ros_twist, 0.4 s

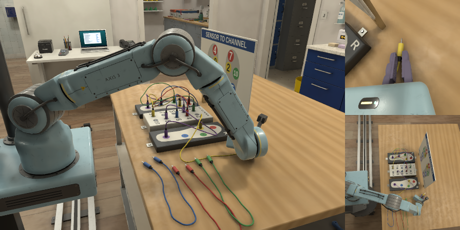R 710 -92 13, 55 65 -52, 76 -65 0, 11. Base. Camera 204 -741 480, 29 87 -41, 95 -32 0

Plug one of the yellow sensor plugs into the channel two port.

twist: {linear: {x: -0.001, y: 0.001, z: 0.000}, angular: {x: -0.01, y: 0.00, z: 0.00}}
gripper: {position: 0.027}
cmd_vel: {linear: {x: 0.000, y: 0.000}, angular: {z: 0.000}}
